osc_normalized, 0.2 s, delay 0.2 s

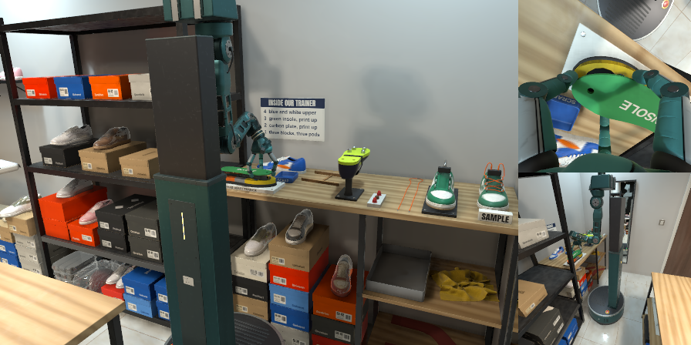R 361 -20 77, 0 0 -100, -4 100 0, 94, tips 0 -54 153, 48 28 153, -49 28 152. Base. Camera -1141 -853 559, 84 47 -27, 48 -87 -3

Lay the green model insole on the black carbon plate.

[0.009, -0.008, -0.039, 0.000, 0.000, 0.000, -0.06, 0.000, 0.000, 0.000, 0.000, 0.000, 0.000, 0.000, 0.000, 0.000, 0.000, 0.000, 0.000]
